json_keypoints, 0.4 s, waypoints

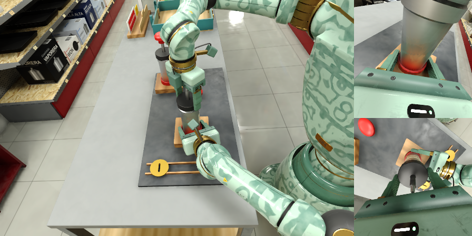R 493 -220 938, -1 0 -100, -36 93 0, 71. L 492 -221 806, -2 -93 -36, -100 2 0, 70. Base. Camera 622 243 1383, -12 -67 -73, -94 31 -12
{"right": {"points": [493.3, -220.3, 1057.5, 509.1, -262.8, 937.5, 476.1, -178.1, 937.6]}, "left": {"points": [494.2, -109.3, 849.2, 446.8, -220.3, 806.2, 536.6, -222.3, 806.2]}, "base": [0.0, 0.0, 0.000]}

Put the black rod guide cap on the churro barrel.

{"right": {"points": [495.2, -220.5, 1054.8, 474.6, -255.5, 935.1, 513.3, -186.4, 934.4]}, "left": {"points": [494.4, -109.1, 846.8, 452.2, -219.8, 802.9, 531.2, -221.5, 802.4]}, "base": [0.1, 0.1, 0.000]}
